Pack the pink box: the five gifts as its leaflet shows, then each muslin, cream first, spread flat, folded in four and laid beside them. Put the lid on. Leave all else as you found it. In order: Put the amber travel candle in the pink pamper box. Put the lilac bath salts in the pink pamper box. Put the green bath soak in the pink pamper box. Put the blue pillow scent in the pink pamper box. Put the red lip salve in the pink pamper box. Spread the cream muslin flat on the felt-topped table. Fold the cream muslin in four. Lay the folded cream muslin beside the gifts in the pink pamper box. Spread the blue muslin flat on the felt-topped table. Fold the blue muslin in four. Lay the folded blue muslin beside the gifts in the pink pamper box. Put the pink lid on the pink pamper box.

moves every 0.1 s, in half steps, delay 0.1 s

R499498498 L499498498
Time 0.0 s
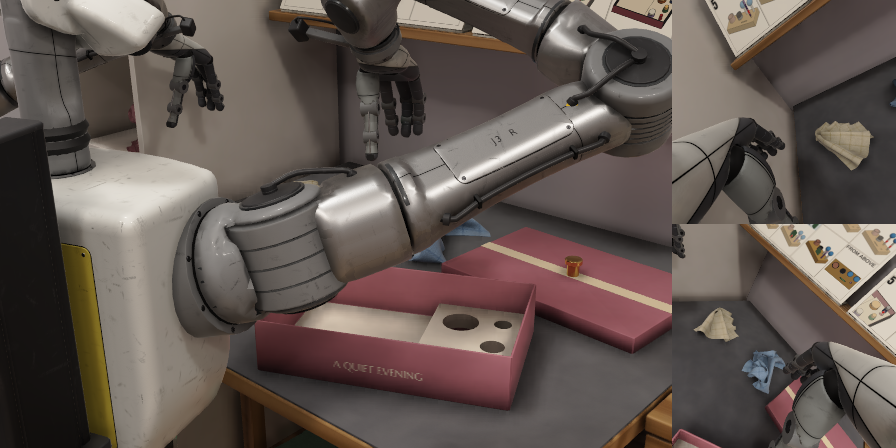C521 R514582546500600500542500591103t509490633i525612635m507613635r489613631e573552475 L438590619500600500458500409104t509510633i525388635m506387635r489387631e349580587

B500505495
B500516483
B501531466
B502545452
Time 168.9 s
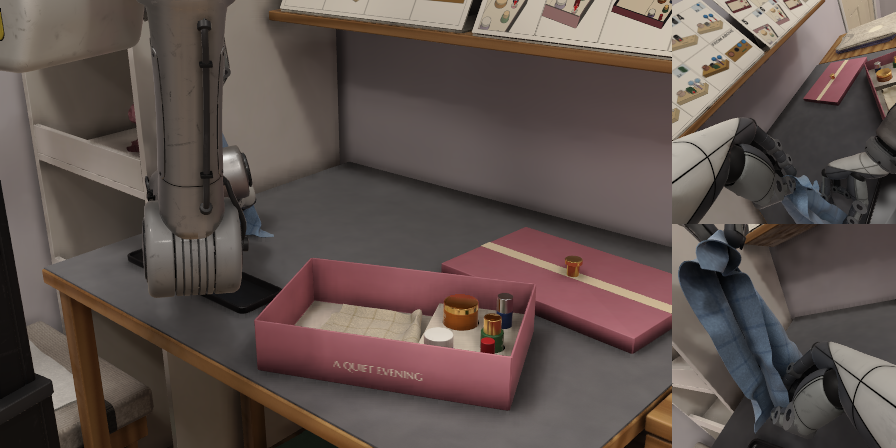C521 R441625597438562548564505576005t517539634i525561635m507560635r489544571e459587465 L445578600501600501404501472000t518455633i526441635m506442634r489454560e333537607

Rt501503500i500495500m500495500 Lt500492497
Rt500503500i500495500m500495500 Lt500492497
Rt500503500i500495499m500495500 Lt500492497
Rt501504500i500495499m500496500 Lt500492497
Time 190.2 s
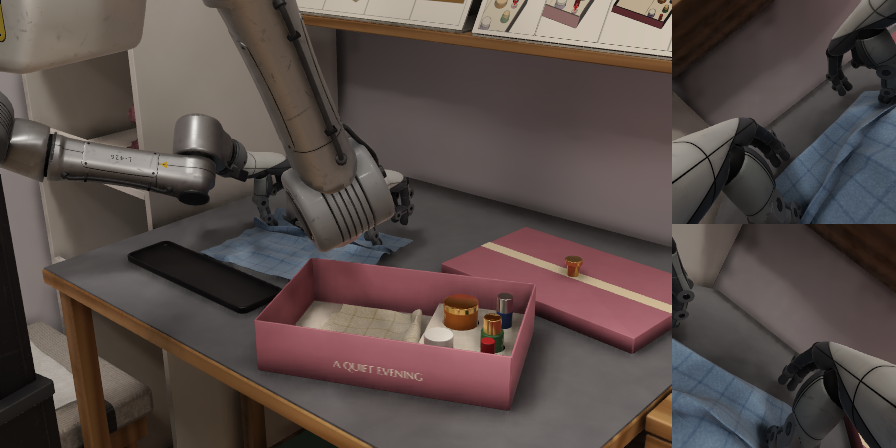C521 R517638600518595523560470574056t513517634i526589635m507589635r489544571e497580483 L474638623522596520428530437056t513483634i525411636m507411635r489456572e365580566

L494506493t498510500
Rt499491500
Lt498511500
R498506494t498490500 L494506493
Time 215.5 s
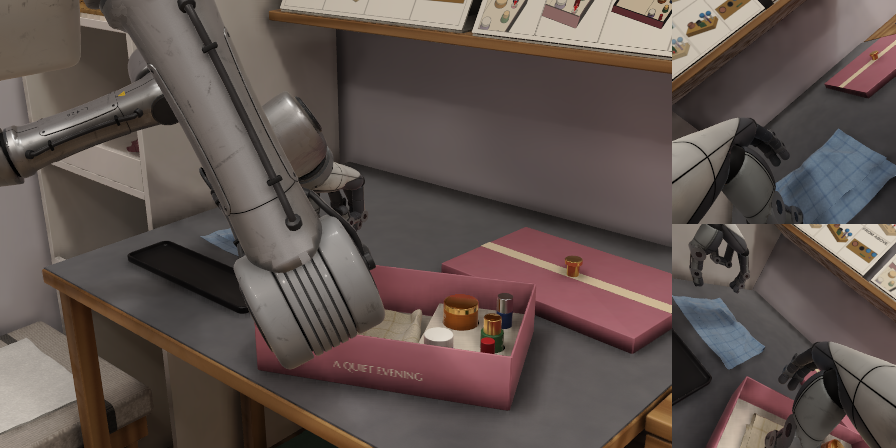C521 R495614530505599509547489587062t512512634i526590635m507590635r489544572e491577416 L462611592511599508419514442061t512488634i526410635m507410635r489457571e358585539

R463504572496462499500 L517518518501538504500
R462504574496462501500 L519520518499540504500
R461502570496462501500 L519518516499540502500
R460502568496460501500e546476579 L516516512499540502500
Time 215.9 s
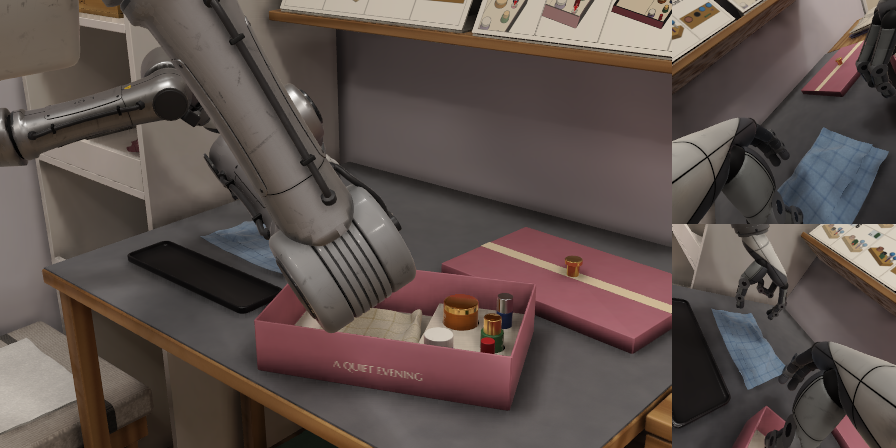C521 R487616545504600508522492597062t512512634i526590635m507590635r489544572e498575429 L466616595509599506406511467061t512488634i526410635m507410635r489457571e356580553

R460502568498460501500e545470583 L516516512501540502500
R460502568498460501500 L518516514501540502500
R461502570496460501500 L518518514499540504500
R463504570497462503500 L518518514499540504500
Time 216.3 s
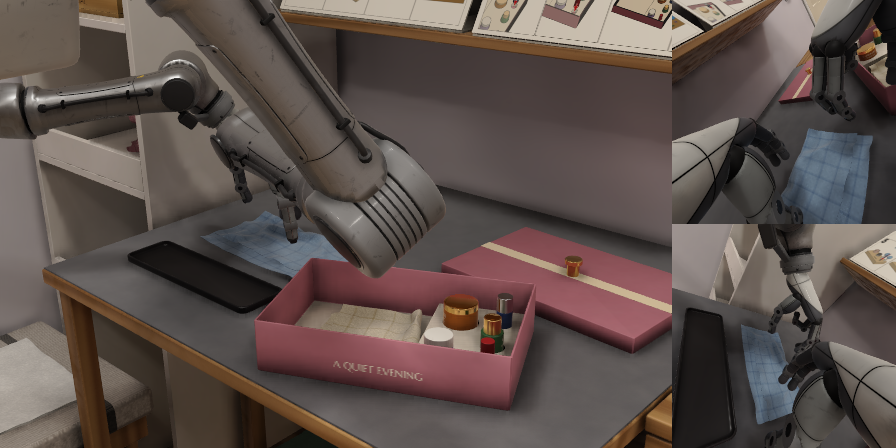C521 R478617559502600505494495600062t512512634i526590635m507590635r489544572e506570446 L470620598508600504401509495061t512488634i526410635m507410635r489457571e357573569

R464508567499462502500 L518516514499540502500
R464516565498462501500 L518516514499540502500
R462530566496460501500 L520516511499540502500
R461544570496460501500 L520516513501540504500
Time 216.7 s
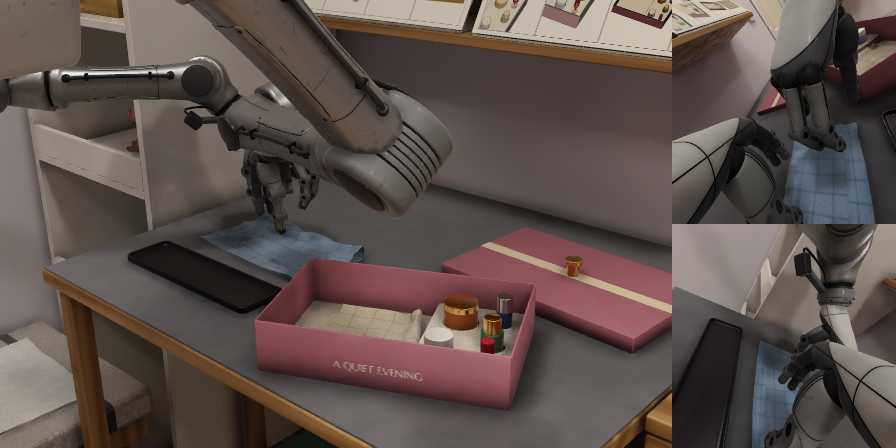C521 R471620574501600503467498594062t512512634i526590635m507590635r489544572e510563464 L474624601506600501403506523061t512488634i526410635m507410635r489457571e363564582

R461554570498462501500 L520516513501540504500
R464556565499464502500 L518516514499540504500
R478536541501478502500 L520516511499540504500
R491510515502492499500 L520514511501540504500
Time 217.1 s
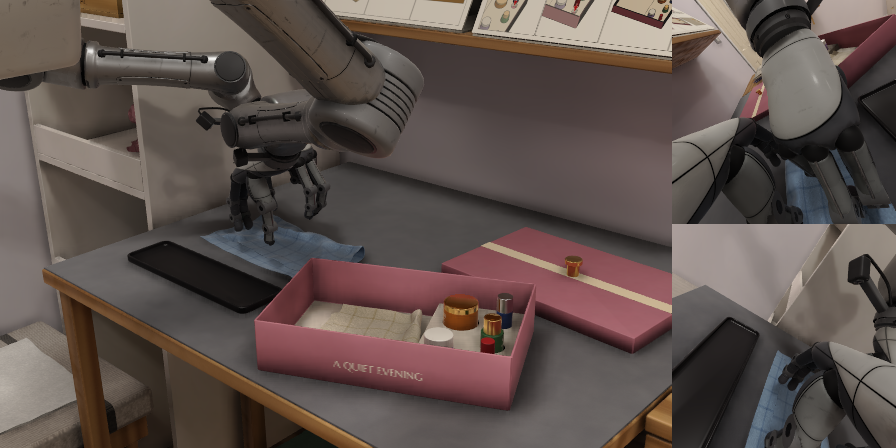C521 R463632588500600500443500582062t512512634i526590635m507590635r489544572e506554487 L478628604504600500414503550061t512488634i526410635m507410635r489457571e375556590

L521514509501540504500
L520512507501536504500
L511506503501522504500
L502500501501508502500
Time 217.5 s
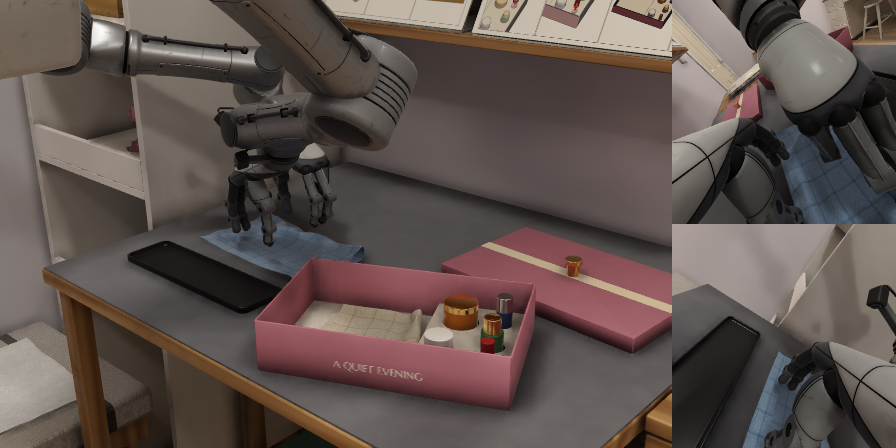C521 R462632588500600501442499581062t512512634i526590635m507590635r489544572e504553490 L482632606501600499430501571061t512488634i526410635m507410635r489457571e391551591

hold
hold
hold
hold
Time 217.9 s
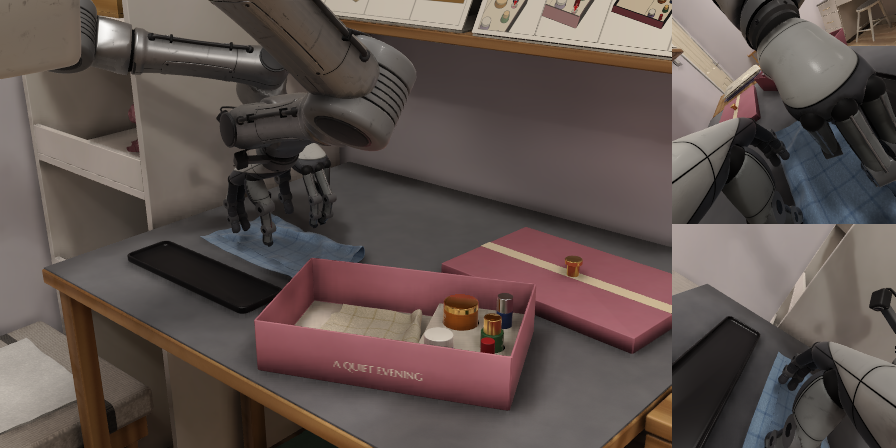C521 R462632589500600501442499581062t512512634i526590635m507590635r489544572e504553490 L482632607501600499431501572061t512488634i526410635m507410635r489457571e394550591

R503496495 L503498497
hold
L501498496
R499498496
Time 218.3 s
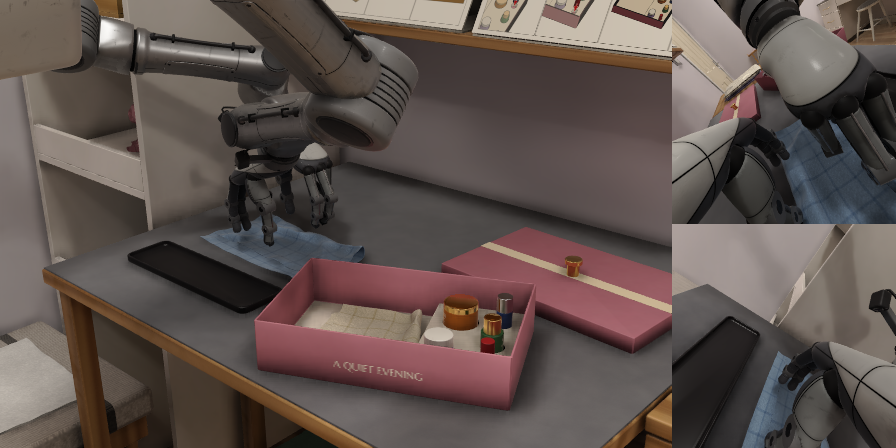C521 R463632588500600501442499581062t512512634i526590635m507590635r489544572e504553489 L482632607501600499431501572061t512488634i526410635m507410635r489457571e395550591

hold
hold
R501522496 L497520497
R501544496 L497542497
R499546498 L499542496
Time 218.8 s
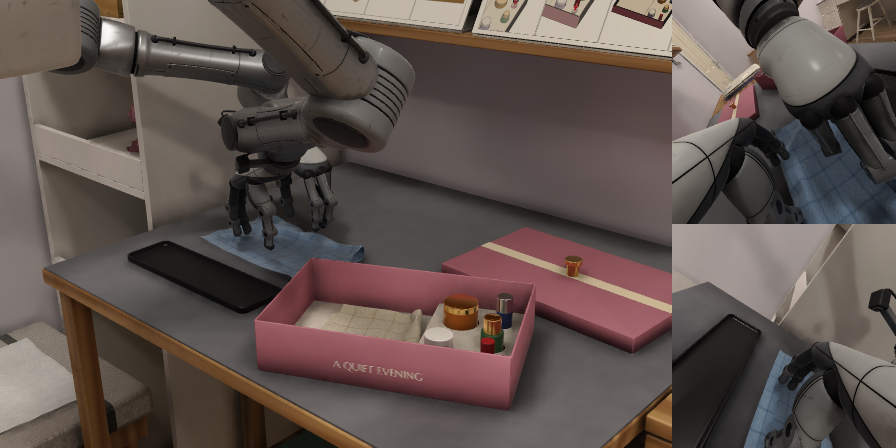C521 R463635588500600501442500581062t512512634i526590635m507590635r489544572e504553490 L482635607501600499431501572061t512488634i526410635m507410635r489457571e395550590

R499530498500500500500 L499528498
R499514496 L499514496
hold
Rt500501500 L497500497
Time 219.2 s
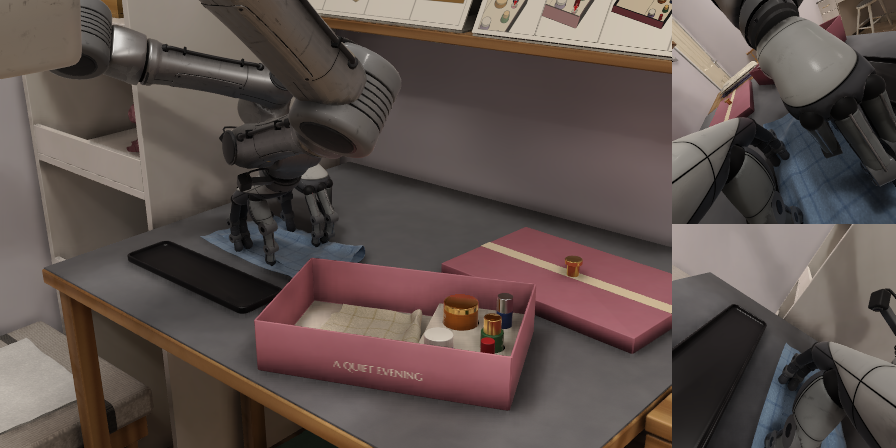C521 R463641588500600501442499581062t512511634i526590635m507589635r489544572e500555491 L482641607501600499431501572062t512488634i526410635m507410635r489457571e401551587

Ri500498500m500499501 Lt500497500i500502500m500501500
Rt501505500i500495500m500495501 Lt501494500i500506500m500505500
Rt501508500i500491500m500492500 Lt502490500i500509500m500508500
Rt502511500i500489500m500489500 Lt502488500i500511500m500511500
Rt502511500i500489500m500488500 Lt502489500i500512500m500512500
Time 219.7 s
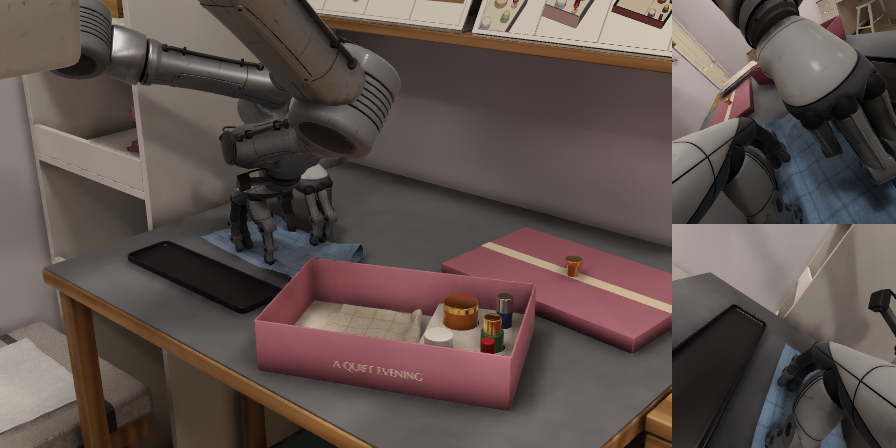C521 R463640588500600501442499581054t513514634i526583635m506585635r489544572e500555491 L482641607501600499431501572052t513484634i526416635m507416635r489457571e401551587

Rt502511500i500489500m500488500 Lt502490500i500512500m500511500
Rt502511500i500488500m500489500 Lt502490500i500512500m500511500
Rt502511500i500488500m500489500 Lt502490500i500512500m500511500
Rt502512500i500494500m500493500 Lt502490500i500506500m500505500
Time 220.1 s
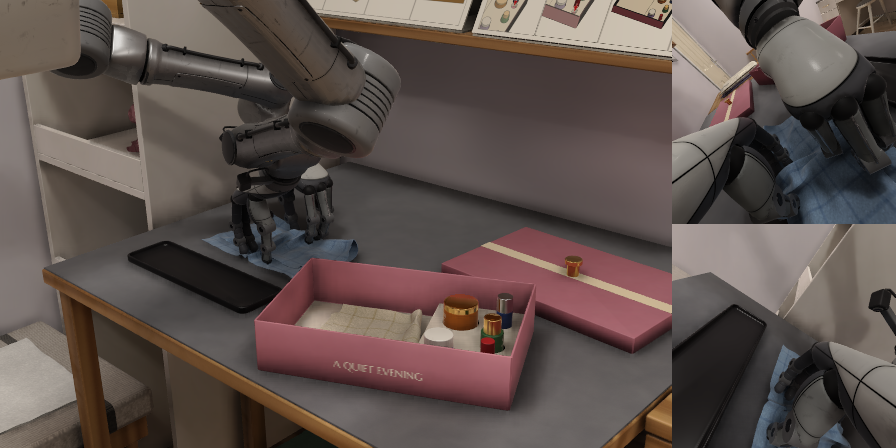C521 R463640588500600501442500581033t514522635i526571636m506571635r489544572e500555491 L482640607501600499431501572027t515473634i526429636m507430635r489457571e401551587

Rt502513499i500494499m500495500 Lt501491500i499507499m500505500
Rt501507498i499495498m500498499 Lt500495499i499506499m500504499
Rt502520495i498489497m500492497r500500497 Lt501484494i498513496m499511496r500499497
Rt503530489i497485495m500487494 Lt503474489i497517494m499515493r500500497
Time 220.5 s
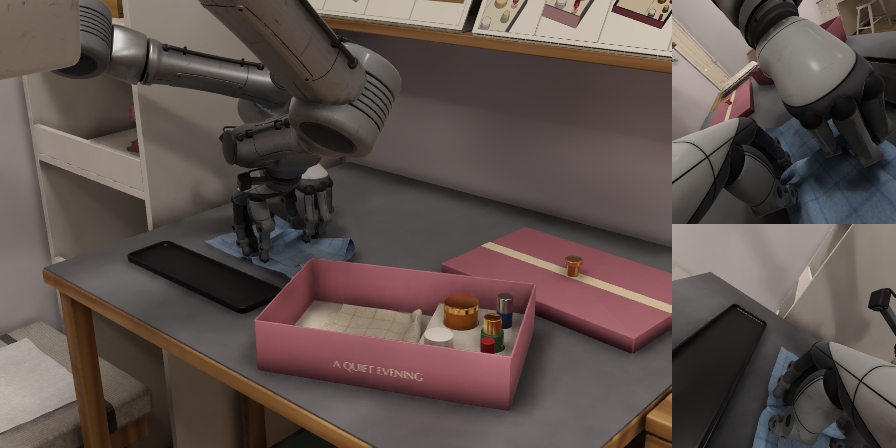C521 R463640588500600500442500582018t515529634i525563635m506565635r489544572e500555491 L482641606501600499431501572012t516464634i526436636m507436635r489457571e401551586

Rt503531488i498485495m499486494r500500497 Lt502480492i498513495m499511495r500500497
Rt501520491r500500497 Lt500488496i499508498m500506498r500500497
Rt501517493i498491497m499492497r500500497 Lt500489496i499507498m500505498r500500497
Rt501515494i498491497r500500497 Lt500491497i499506498m500505498r500500497
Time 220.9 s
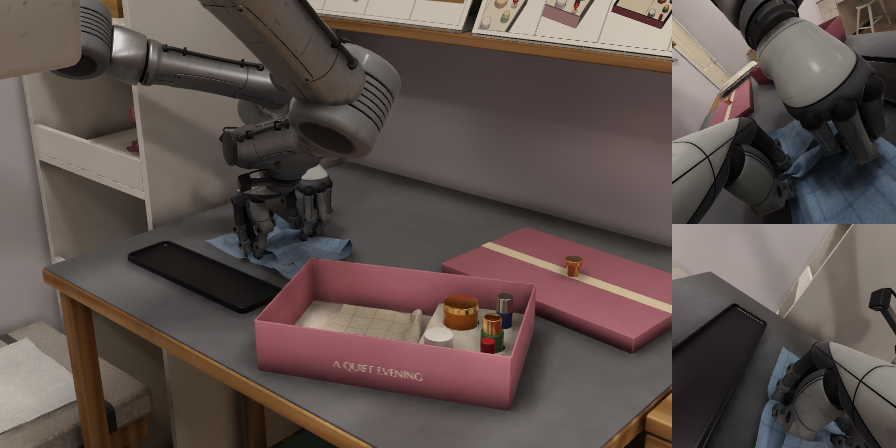C521 R463641588500600501442500581000t517542631i525557633m506558632r489544567e500555491 L482641607501600499431501572000t517457632i525442634m506442633r489456567e401551587

Rt500512496i498493498m500494498r500500497 Lt500493498i499505499m500504499r500499497
Rt500509498i499494499m500496499r500501497 Lt499497500i499503500m500503500r500499497
Rt500505499i499496499m500497500r500501497 Lt499497500r500499497
R499500496t500506499i500496499r500501497 L498498499t500494499i499504499m499504499r500499497
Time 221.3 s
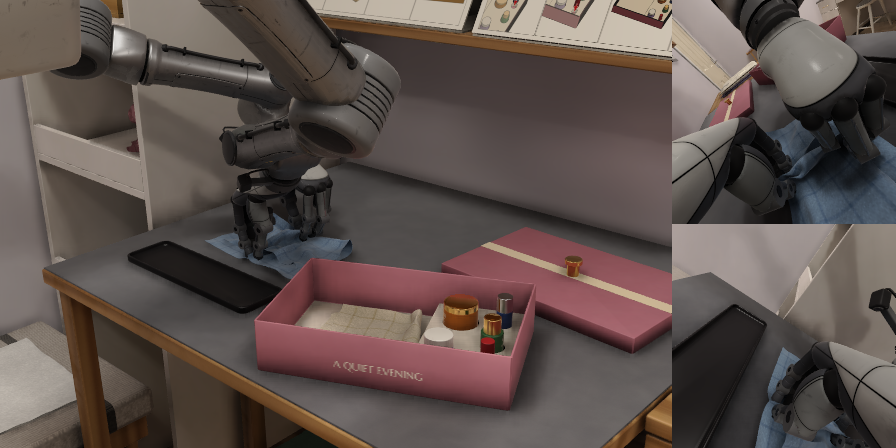C521 R463641588500600501442499581000t517541632i525556634m506557634r489545563e500555491 L482641607501600499431501572000t517459633i525442635m507442634r489455563e401551587

R499498496t500507498i500495499m500496499 L498496499t500493498i500505498
Rt500507498r500501498 Lt500493498m500505498r500499499
Rt500507498 Lt500493498m500505498r500499499
Rt500508498m500496499r500501499 Lt500493498
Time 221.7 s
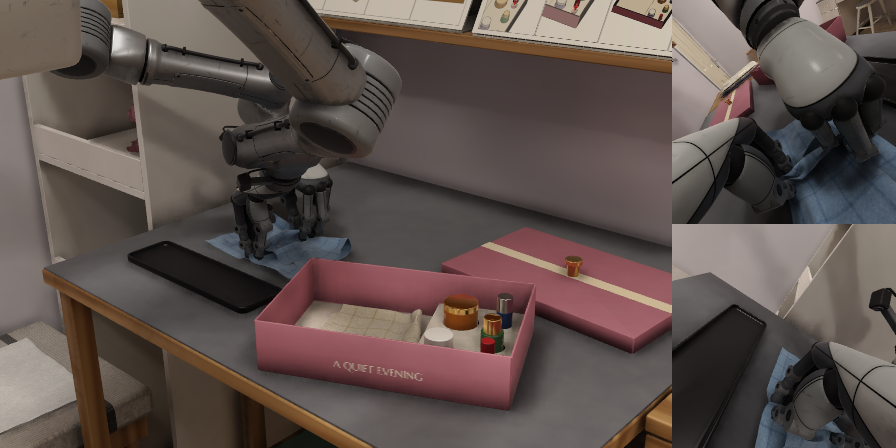C521 R463641588500600501442499581000t517540633i526555635m506557634r489546561e500555491 L482640607501600499431501572000t517459633i526443635m507442635r489454561e400551587

Rt500508498 Lt500492498i498505499
Rt500508497i499495498 Lt500492498
Rt500509497m500495498 Lt500492497
R499496498t501509497 L499496496t500491497i499506498m500505498
R499480496t501509497 L499480498t501491497
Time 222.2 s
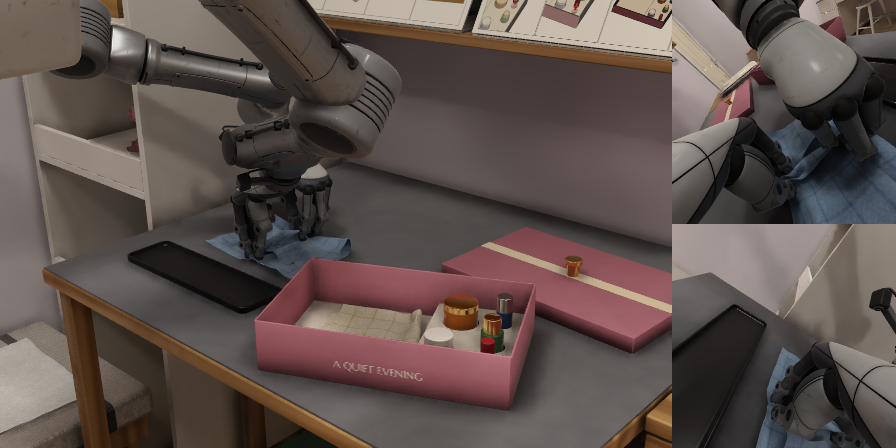C521 R463641588500600501442499581000t517540633i526555635m506556635r489546560e500555491 L482640607501600499431501572000t517459633i525443636m507443635r489454560e400551587

R499460496t501509497 L499460498t501491497
R497450497t501509497 L499448498t501491497m499505498
R497450497t501509497 L499450496t501491497i499506498
R499466496t501509497 L501466496t501491497
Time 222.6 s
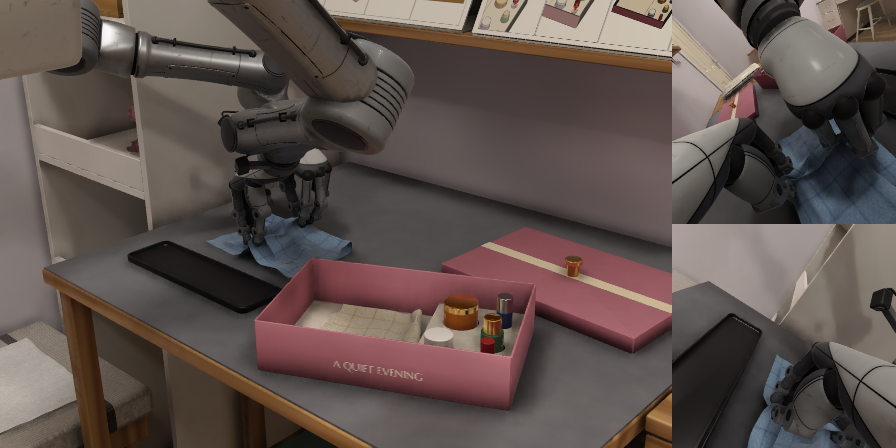C521 R462633588500600501442500581000t517540633i526555635m506556635r489546560e503554489 L482633607501600500431501572000t517459633i525443635m507443635r489454560e395550590

Rt501509497 Lt501491497
Rt501509497 L501496498t501491497
Rt501509497 Lt501490497
R499498496t501509497 Lt501490497
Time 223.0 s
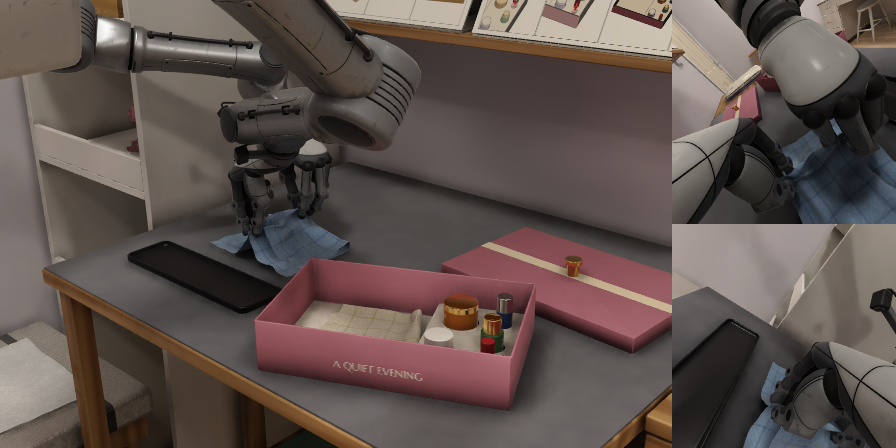C521 R462630588500600501442500581000t517540633i526555635m506556635r489546560e505553489 L482630607501600499431501572000t517459634i526444635m506443635r489454560e394550591

Rt501509497 Lt501490497
R497498497t501509497 Lt501490497m500505498
R497498497t501509497 Lt501490497
Rt501509497 Lt501490497
Rt501509497 Lt501490497
Rt501509497 Lt501490497
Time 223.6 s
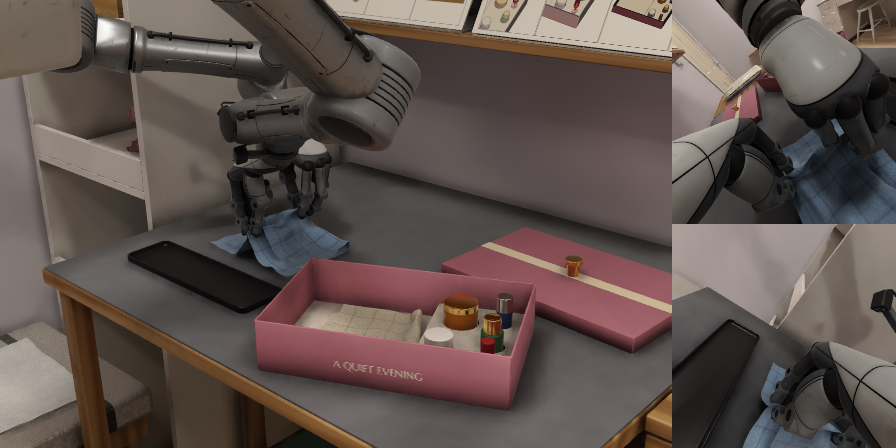C521 R462630588500600500442500581000t517540633i526555635m506556635r489546560e505553489 L482630607501600499431501572000t517459634i526444636m507443635r489454560e394550591

Rt501509497 Lt501490497i498506498
R499478496t501509497 L499476498t501490497
R499436496t501509497 L499436498t501490497
R498402492t501509497e544462501 L499402496t501490497m499506498
R494390487t501509497 L497392488t501489497
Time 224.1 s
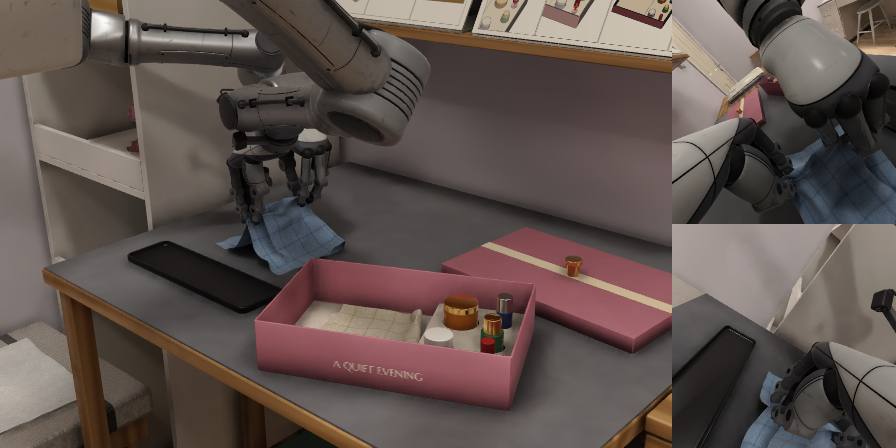C521 R462622588500600501442499581000t517540633i526555635m507556635r489546560e507551488 L482622607501600500431501572000t517459634i525443636m507443635r489454560e391548593

R488400470t501509497 L490400472501502502500t501489496i499507497m500506497
R479420444t501509497 L481418443t501489497
R472442418499498502500t501509497 L470438419498500501500t501489497m500506497e451496511
R470458402t501509497 L465456406498498501500t501489497e447506504
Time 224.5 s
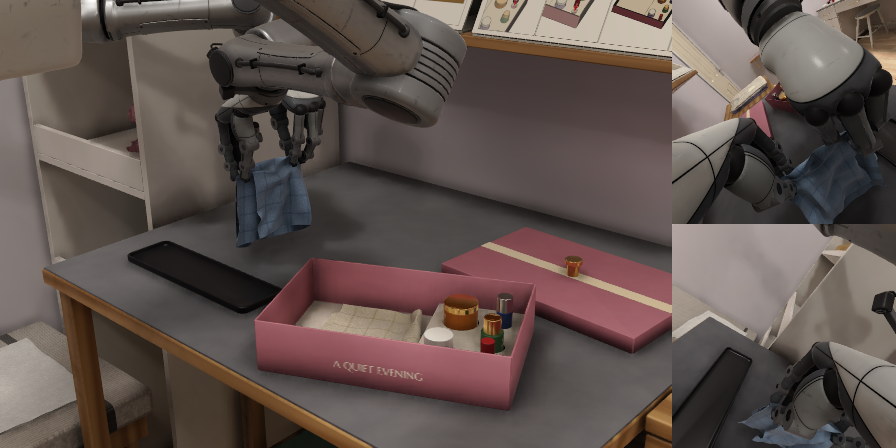C521 R459603580500600501442499581000t517540633i526555635m507556635r489546560e517546484 L480603599500600501432500573000t517460634i526444635m507444635r489454560e382544599

R470474396498492501500t501509497 L460474403498492501500t501489496i498507498e447516493
R471490392498480501500t501509497 L456490402498482501500t501488496
R471500392498472501500t501509497 L454500405498472501500t501488496
R474508393498470501500t501509497 L453508407498470501500t501488496
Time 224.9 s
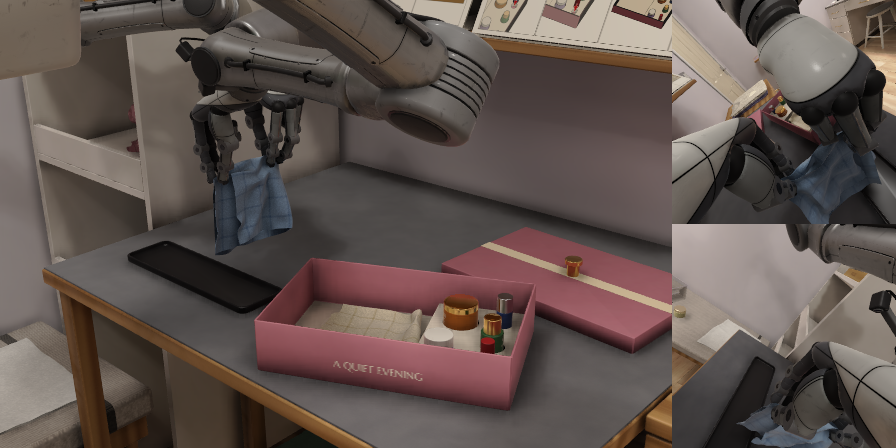C521 R454598559500600501435499576000t517540633i526555635m506555635r489546560e523547471 L471599580500600500425500566000t517460634i526444636m507444636r489454560e369547598

R476512393498470501500t501509497 L453510407499470498500t501488496
R477514390498468501500t501509497 L453510407499470498500t501488496
R479514390498468501500t501509497 L455512406500470500500t501488496e454566427
R485516390496468501500t501509497 L463514408500470500500t501488496e463568417
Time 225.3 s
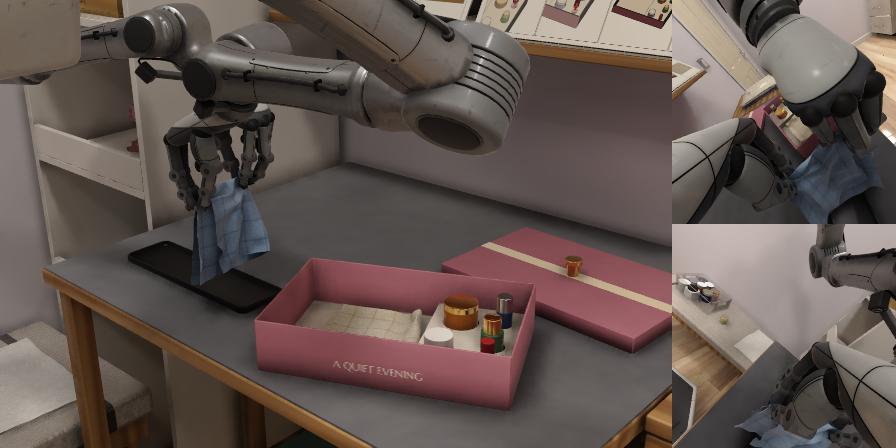C521 R449600537500600502420499560000t517540633i526555635m506555635r489546560e529546460 L462601561501600500412501548000t517460634i526444636m507444636r489454560e356558588

R504522400496472501500t501509497 L485520413500474500500t501488496e488564416
R539528419498482501500t501509497 L524526427500484500500t501488496e530552432
R567536439499492502500t501509497 L559534443t501488496
R585538453t501509497 L581536456t501488496
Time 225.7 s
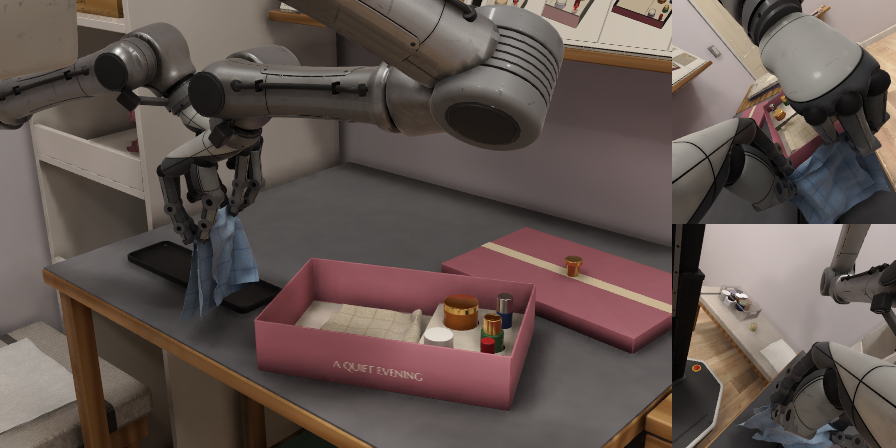C521 R453605518500600501411499546000t517540633i526555635m506555635r489546560e534541447 L462605544501600500406501533000t517460634i526444636m507444636r489454560e353571571

R590538464t501509497 L588536464502500499500t501488496
R586534467t501509497 L584532467t501488496
R581530468498500499500t501509497 L581528468503500497500t501488496
R577526469t501509497 L577526469505500497500t501488496
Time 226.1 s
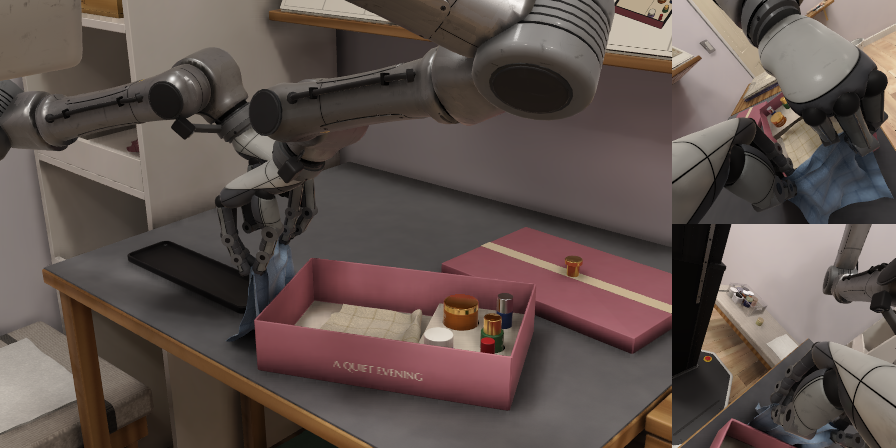C521 R472613511499600501411498546000t517540633i526555635m506555635r489546560e540530436 L480613537500600500406500533000t517460634i526444636m507444636r489454560e371576564

R577526471t501509497 L577526471507500496500t501488496
R575526472t501509497 L577524471509500496500t501488496
R573526472t501509497 L573526472509500496500t501488496
R571526473t501509497 L570526473507500494500t501488496
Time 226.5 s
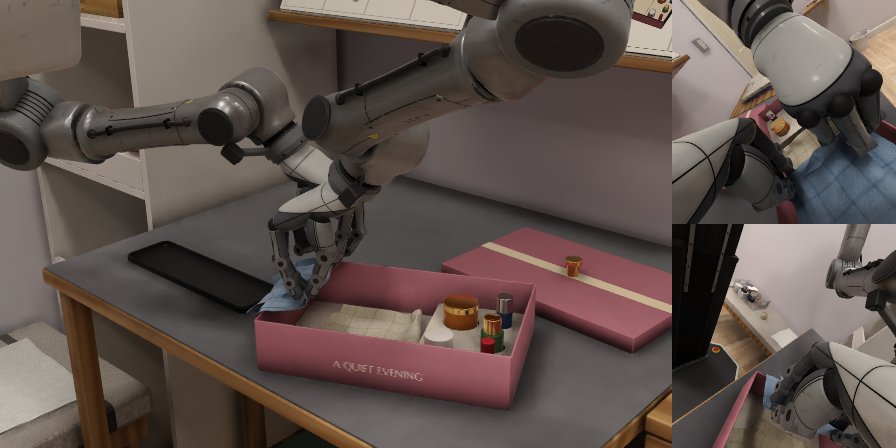C521 R488619505499600500411499546000t517540633i526555635m506555635r489546560e544521431 L497619531501600505406499533000t517460634i526444636m507444636r489454560e387577557

R564526475t501509497 L564528475507500494500t501488496
R558528478t501509497 L558528478507500496500t501488496
R551530480t501509497 L551530482505500497500t501488496
R545530482t501509497e498506501 L545530484505500497500t501488496
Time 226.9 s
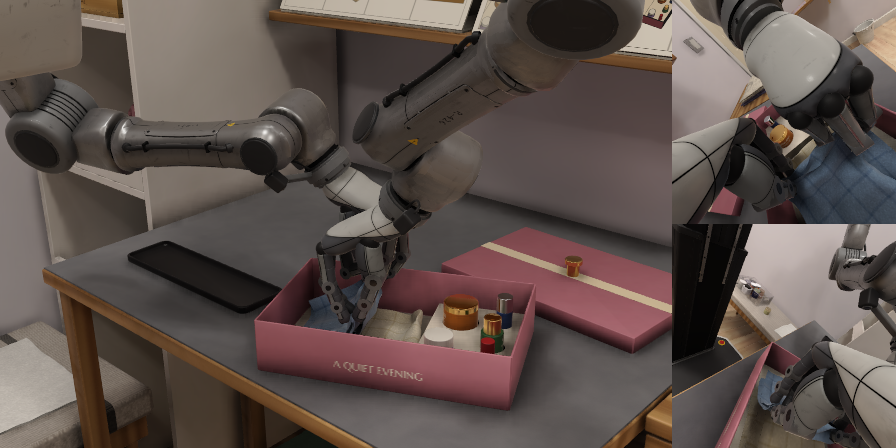C521 R502625500499600500411499546000t517540633i526555635m506555635r489546560e545516429 L511625526503599510406500533000t517460634i526444636m507444636r489454560e400576550

R538532486t501509497e496512501 L538532486t501488496
R530534488t501509497e494520502 L530532490t501488496
R518528491t501509497e494520502 L519528495t501488496e526490495
R507512496t501509497e496510501 Lt501488496e514492505
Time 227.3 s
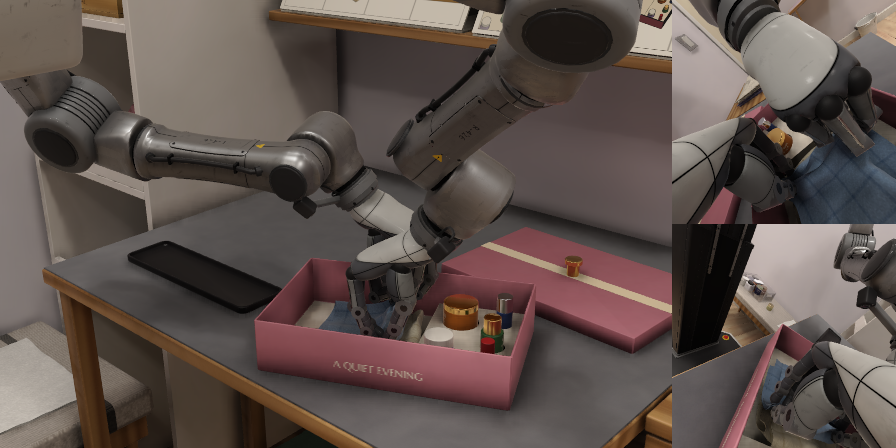C521 R510632497499600500411499546000t517540633i526555635m506555635r489546560e544519429 L519632523504599512406499533000t517460634i526445636m507444636r489454560e408574544

Rt501509497e498504501 L499502502t501488496
Rt501509497 Lt501488496
Rt501509497 Lt501488496
Rt500508498i498496499m500497499r500500501 Lt501489496r500500501
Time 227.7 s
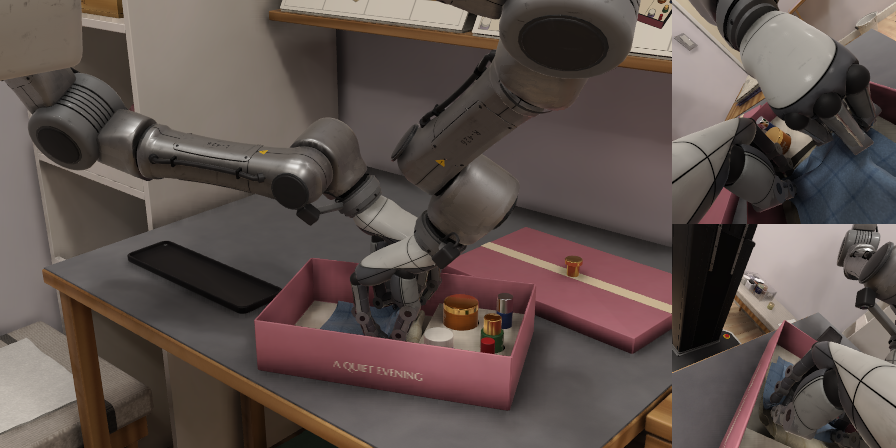C521 R511633497499600500411499546000t517540633i526555635m506555635r489546560e544520429 L520633523504599512406500533000t517460634i526445636m507444636r489454560e409573545

Rt500504499i499501500m500502499r500499504 Lt500494498i499500499m500500498r500501504
Rt499498500i500508500m500508500r500497507 Lt499502500i500493500m500493500r500503507
Rt499494501i501514501m500511501r500498506 Lt499505500i501487501m500490500r500502506
R498498501502500499500i500511500m500509501r500499506 Lt499507501i500489500m500490501r500501506
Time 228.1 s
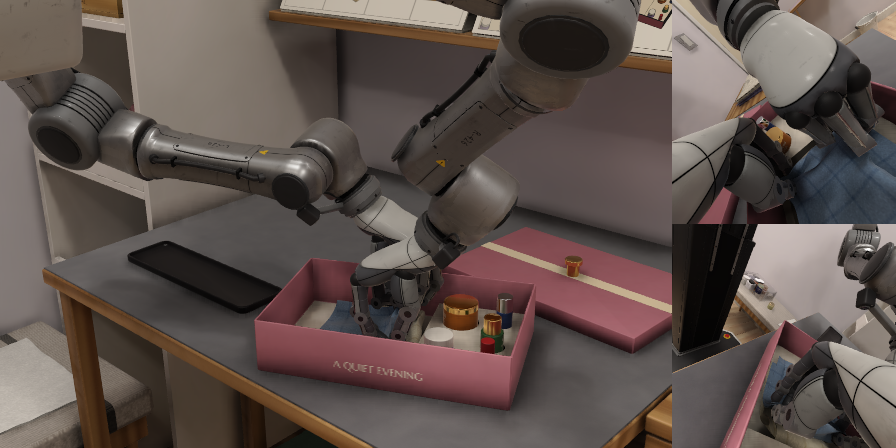C521 R511633497499600500411499546003t517540633i525559635m507560634r489544565e544520429 L520634523504599512406500533003t517460634i525441635m507440635r489456565e409573545

Ri500505500r500500505 Lt499505500i500494500m500495500r500500505
Lt500502500i500499499
Li500501500
R494490502 L496490499
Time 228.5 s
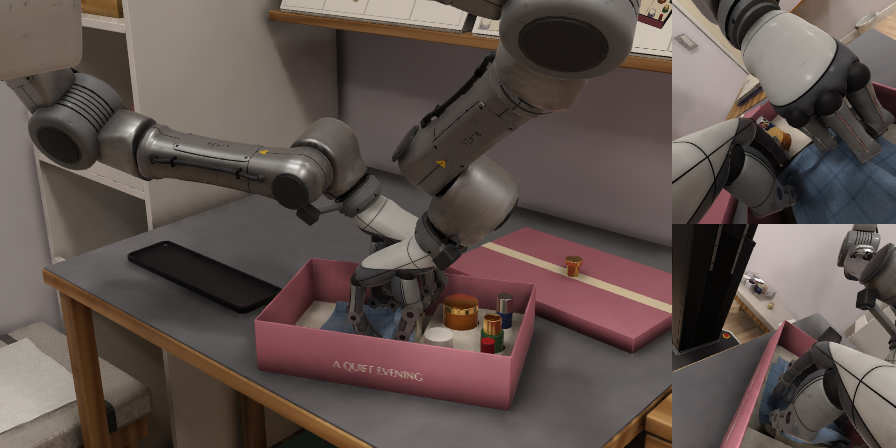C521 R511633497499600501411499546016t516534634i526567635m507567635r489544571e544520428 L520633523504599512406500533017t516466634i526433635m507433635r489456571e409573545

R492470508 L491470498499500498500
R490470511 L489470499
R492508510 L489508499
R494542508e492534523 L491542498
